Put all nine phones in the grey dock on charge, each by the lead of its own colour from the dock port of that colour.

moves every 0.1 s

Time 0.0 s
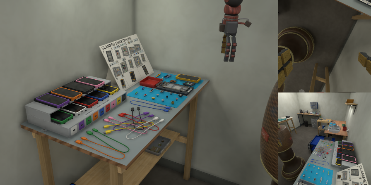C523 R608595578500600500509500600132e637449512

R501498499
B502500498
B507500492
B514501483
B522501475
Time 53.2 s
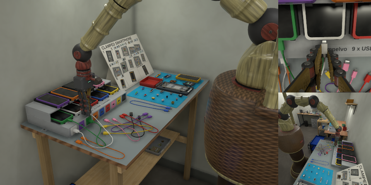C523 R441647535501600500548499588012e514505509

R498498502
R499497502
R499497502
R498497502501500501500
R496497503
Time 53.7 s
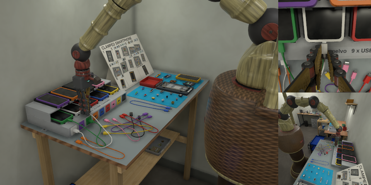C523 R440647536501600500548499588012e513506509

R494496504501499502500
R492496505
R492495505
Re494500502
R494495504501500503500
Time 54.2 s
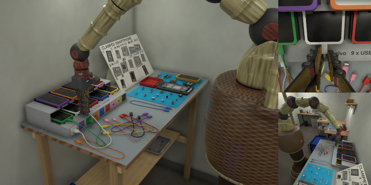C523 R439647536502600500547499588012e512508510

hold
hold
R498496501501500502500
R501498500500500501510
R502498499500500501507
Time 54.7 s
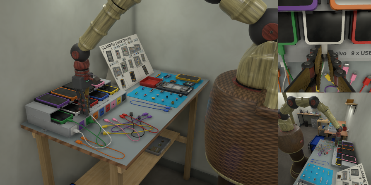C523 R439648536501600500547499588012e512507510

hold
hold
hold
hold
R502497500
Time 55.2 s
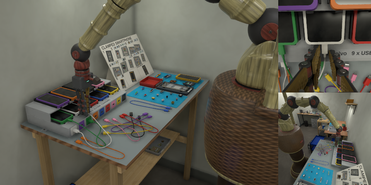C523 R439648536500600501547499588019e513506510

R502492500
R504487499
R514484496
R526487493500501500508
R534492496500506500500
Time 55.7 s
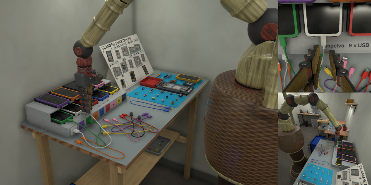C523 R444643534500600501548499588019e516499509

R535497502500512499500
R533502508500522499500
R531505512500531500500
R536507514500536500500
R542508516500537500500
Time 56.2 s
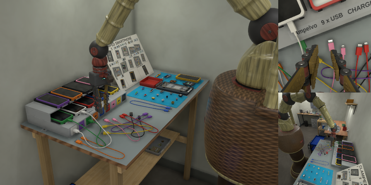C523 R461645538500600501579499561027e522493512

R547508517500537499500
R547508518500537500500
R546509518500537500500
R546510518500537500500
R546510517500536499500
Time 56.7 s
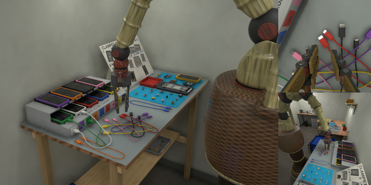C523 R484650547500600500600500501027e530490520

R544508517500536499500
R540507515501536499500
R535507513501535500500
R528505511501529500500
R524505509500522500500
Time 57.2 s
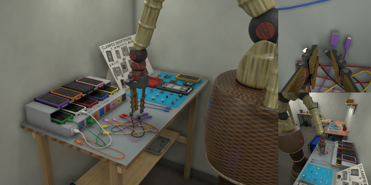C523 R502654554501600500583500444027e537489528

R519505507500512500500
R516505505
R509503503
hold
hold
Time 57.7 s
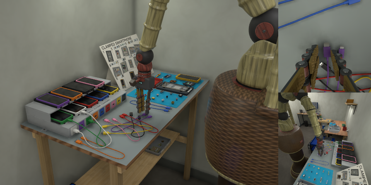C523 R508657557500600500576500435027e539491531

R501498499
hold
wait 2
R502498499
hold
hold
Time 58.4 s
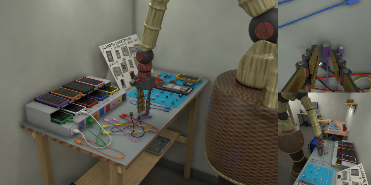C523 R509657557501600500576499436027e540490531

hold
R501503499500499500500
R501507498500497500500
R502508498
R501505499
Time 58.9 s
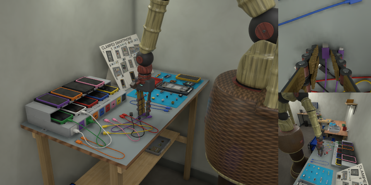C523 R509660556501600500578499438027e539492532

R499501498
R497499495
R496499493
R496499494500500500474
R498501497
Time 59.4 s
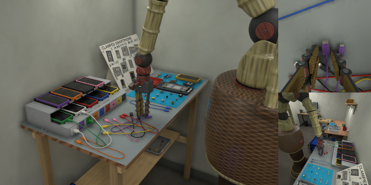C523 R507660554501600500578499437027e537493530

R500502499
hold
Re492503503
hold
hold
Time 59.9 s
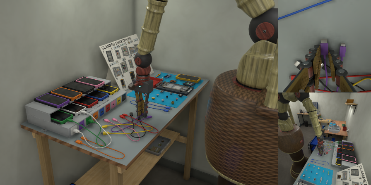C523 R507660554500600500578500437016e537493531

hold
hold
hold
R503489499
R503476499
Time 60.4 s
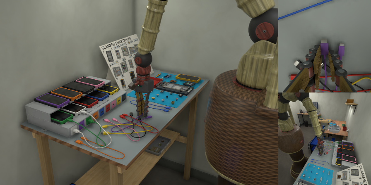C523 R507658554501600500578499438015e537492531

R502461502
R505454503500499500500
R508450505500495500500
R510450507500492499500
R511451509500491499500
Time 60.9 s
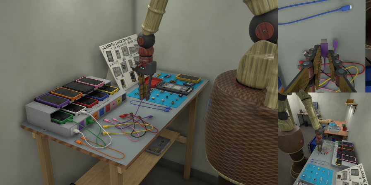C523 R510635556500600501583500443015e547475526

R511452509499491499500
R510451508499491500500
R509450506500492500500
R508449503500493499500
R506450499500493499500
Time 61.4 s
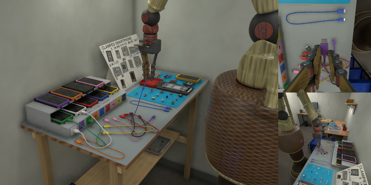C523 R514611559500600501590500456015e560459519

R503449497499491499500
R501450494499488499500
R500450492499486500500
R499451490500486500500
R497451489500486500500
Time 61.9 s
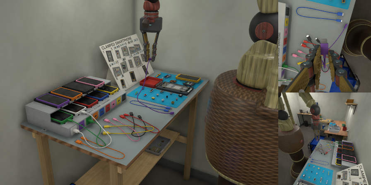C523 R514586556500600501597500476015e572446507

R496451487500487499500
R496452487499488499500
R496451487499488500500
R496451487499488500500
R496451487499489500500
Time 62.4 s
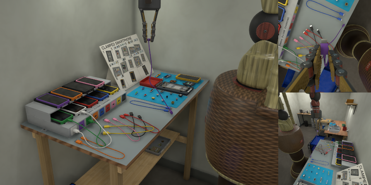C523 R512562549501600501600500497015e583438496

R496452487499489500500
R496453487500489500500
R497457489500490500500
R498463490499491500500
R499472493499493500500
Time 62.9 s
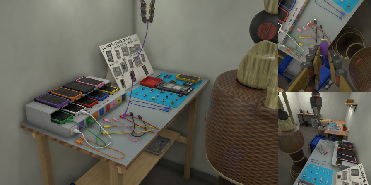C523 R510541543500600501599500515015e591434489

R499480495499495500500
R500489498
R500495500500499500500
R502499500
hold
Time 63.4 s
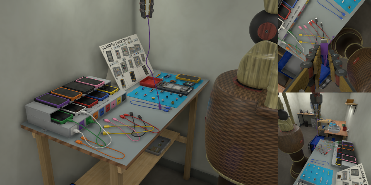C523 R509538542501600500598499518015e592433488

hold
hold
hold
R502499501
hold
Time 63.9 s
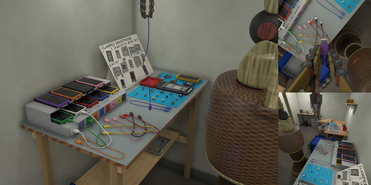C523 R510538542500600500598499518015e592433488

hold
hold
hold
hold
hold
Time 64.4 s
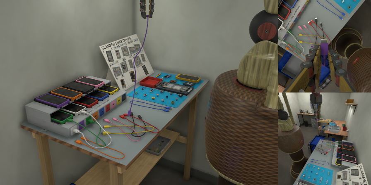C523 R510538542500600500598499518015e592433488

hold
hold
hold
hold
hold
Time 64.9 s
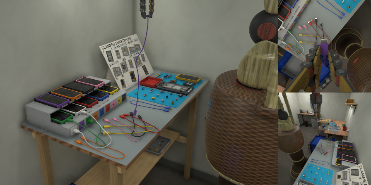C523 R510538543500600500598499518015e592433488

hold
hold
hold
hold
hold
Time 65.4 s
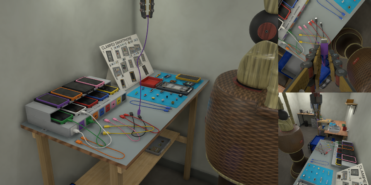C523 R510538542500600500598499518015e592433488

hold
hold
hold
hold
hold
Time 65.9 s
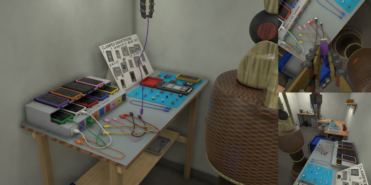C523 R510538542500600500598499518015e592433488

hold
hold
hold
hold
hold
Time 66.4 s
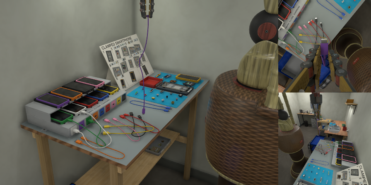C523 R510538542500600500598499518015e592433488

hold
hold
hold
hold
hold
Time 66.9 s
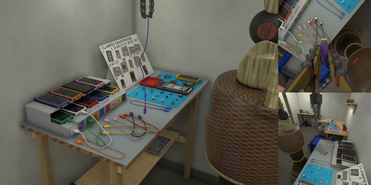C523 R510538542500600500598499518015e592433488

hold
hold
hold
hold
hold
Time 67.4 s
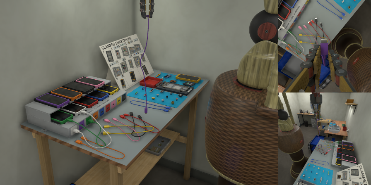C523 R510538542500600500598499518015e592433488

hold
hold
hold
hold
hold
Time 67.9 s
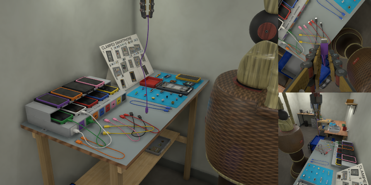C523 R510538542500600500598499518015e592433488

hold
hold
hold
hold
hold
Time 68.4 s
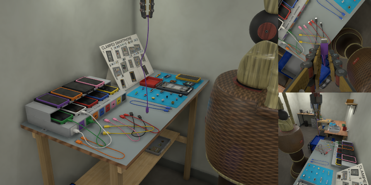C523 R510538542500600500598499518015e592433488

hold
hold
hold
hold
hold
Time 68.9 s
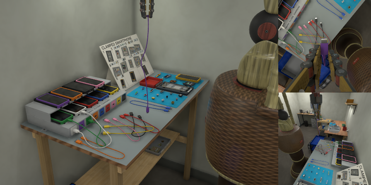C523 R510538542500600500598499518015e592433488

hold
hold
R496500490500492500500
R491501479500483500500
R486503471500476500500
R484503468500474500500
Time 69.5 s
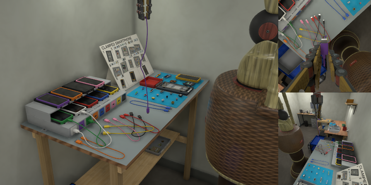C523 R506539536501600501593499537015e591433487

R483503467499473500500
R484503467499473500500
R484504468499472501500
R485504468499472501500
R485503468499473501500
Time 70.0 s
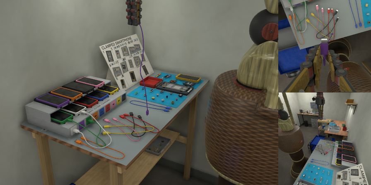C523 R497542519501600501565499576015e588434484

R484503467499473500500
R484504467499473500500
R484504467499473500500
R484503468499473501500
R485503468499472501500
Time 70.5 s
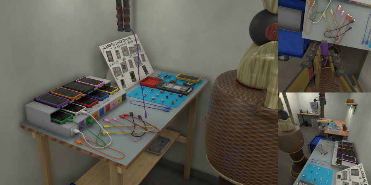C523 R488544502501600501523499597015e583435482

R485504468499472500500
R485506468499472500500
R484510469499475500500
R484514472499481501500
R486520476
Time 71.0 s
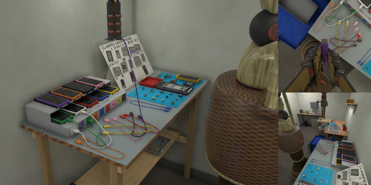C523 R479549486501600501479499598015e574437479

R488525480500500501500
R490529483500505501500
R490530484500506501500
R491531485499506500500
R490530485499505501500
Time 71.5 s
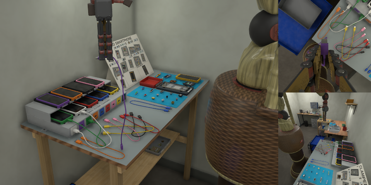C523 R472564477501600501484499599015e563443476

R490531485500505501500
R490530485500505501500
R490531487500506500500
R490532489499506501500
R490533493500505501500
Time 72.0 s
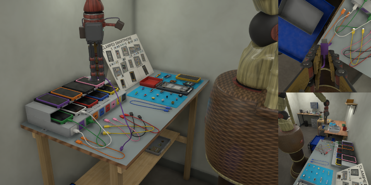C523 R466581469501600501493499600015e551450473

R490533497500505501500
R490532504500507501500
R490532509500508501500
R491531516500509502500
R492529520500509503500
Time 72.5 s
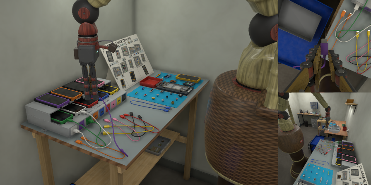C523 R460599472501600501505499600015e540460474

R493525524500509503500
R494523527501509502500
R494522528501509502500
R494523529501508502500
R494522529501508502500
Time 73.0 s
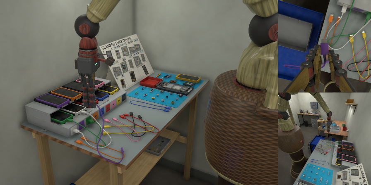C523 R456612485498600501521499598015e532468480

R494522529501508502500
R494522528501508502500
R495522528501507502500
R494522529501507502500
R495522528501508502500
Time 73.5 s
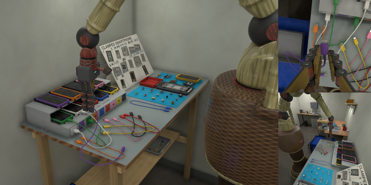C523 R452624499496600503533499594015e526476487

R494523528501510503500
R494523527501510503500
R495525526501508502500
R496527522500505501500
R497531516
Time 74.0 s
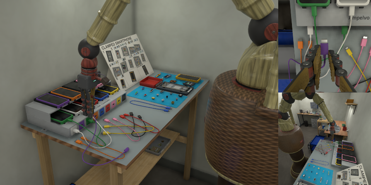C523 R449638512494600504547499588015e520488495

R497533510
R498534504501500501500
R499531502
R499523501
R498514502
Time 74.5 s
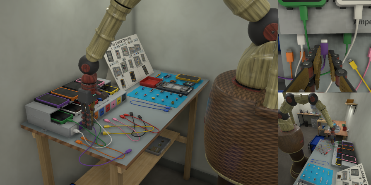C523 R447654515493600505547499588015e514501497

R499506502
R500501502
hold
hold
hold
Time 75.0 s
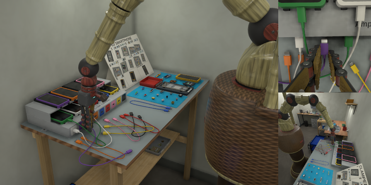C523 R446656516493600505547499588015e513503498

hold
hold
R501497500
hold
hold
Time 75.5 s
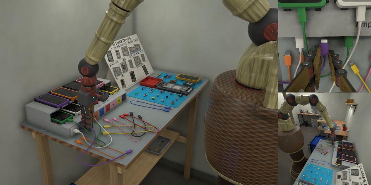C523 R446656516493600505547499588015e513502498

hold
hold
hold
hold
hold
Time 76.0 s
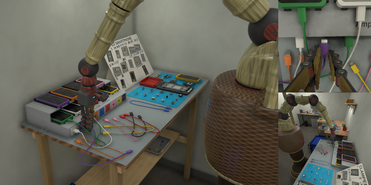C523 R446656516493600505547499588015e513502498

hold
R499498502
R498498503500500501500
R497498503
R497498503
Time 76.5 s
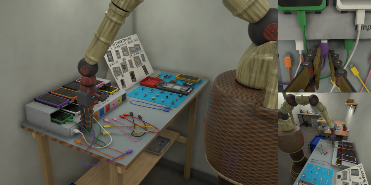C523 R445656516492600505547499588015e513503498

R495497504501500501500
R493496505
R490495506501501502500
R488494508
R488494508501500503500
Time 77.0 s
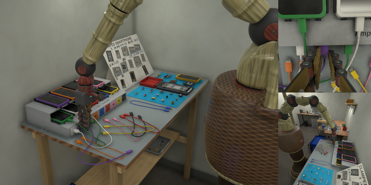C523 R443656518493600505548499588015e512505499

R489493508
R488493507502500504500
hold
hold
R495496503501500503500
R501498500500500501510
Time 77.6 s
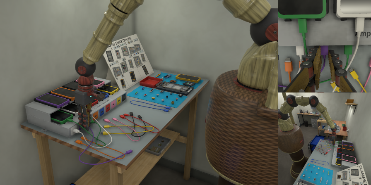C523 R443656518493600505547499588015e512506499

R502498499500501501507
hold
hold
R503498500
hold
